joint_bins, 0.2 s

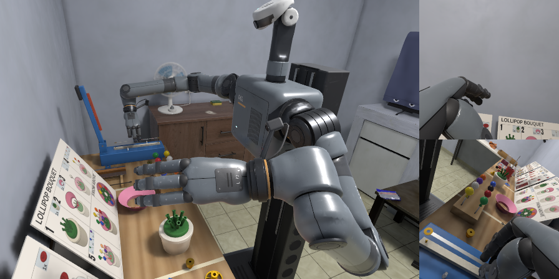R joints 28 82 -33 76 123 -86 -93, 473 -481 888, -5 0 -100, 2 100 0, 3, tips 17 36 124, 24 54 125, 6 56 124, -13 40 66. L joints -12 37 46 126 -90 65 -154, 442 318 1175, 44 -73 -52, -89 -30 -33, 96, tips 17 13 122, 29 -106 123, 6 -107 125, -18 -107 121. Torso joints 651. Base. Camera 506 667 1415, -31 -85 -42, -95 32 5

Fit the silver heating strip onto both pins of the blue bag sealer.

128 124 126 126 123 130 126 2 128 128 128 128 128 128 128 128 128 128 128 128 128 128 128 128 128 128 128 255 128 128 128 128 128 128 128 128 128 128 128 128 128 128 128 128
